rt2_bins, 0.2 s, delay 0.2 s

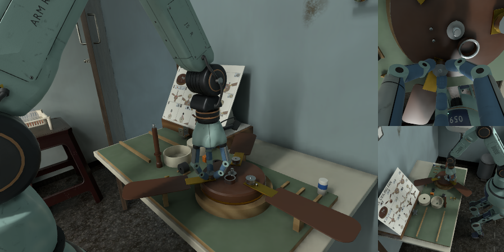R 377 -78 854, -1 0 -100, -79 -61 1, 18, tips 0 -18 146, 14 8 146, -15 10 147. Base. Camera -77 -395 1198, 72 60 -35, 62 -78 -8

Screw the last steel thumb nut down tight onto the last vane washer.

0 128 128 128 128 128 203 215 128 121 130 135 131 130 122 135 131 128 128 128
